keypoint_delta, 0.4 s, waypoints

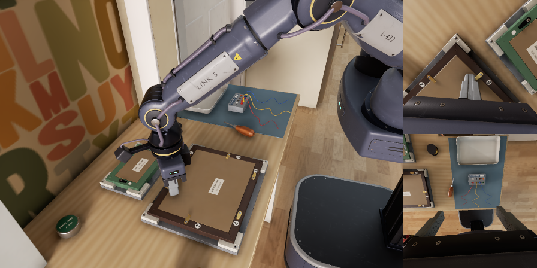R 133 224 799, 0 100 0, 34 0 94, 110. L -91 496 443, 0 100 0, -31 0 95, 0. Camera 532, -3 61 79, 100 5 0

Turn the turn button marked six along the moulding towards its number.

R501500500499501500499501500 L505500515495499496507499503
